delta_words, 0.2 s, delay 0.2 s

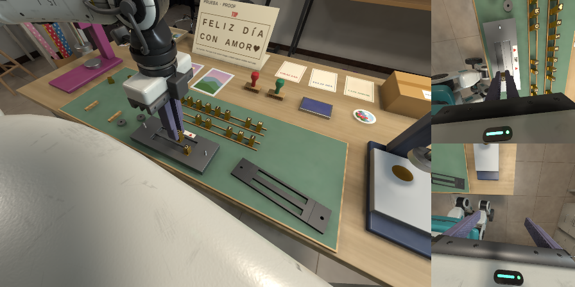R 390 136 -104, 0 100 0, 82 0 -58, 128. L -96 324 281, 0 100 1, 47 0 88, 13. Base. Head 35 53. Camera 1175, 0 80 60, 100 0 0

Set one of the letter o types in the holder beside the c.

R right 0 L right 1 down 25 near 8 tipaway 0 close 6 B500500500
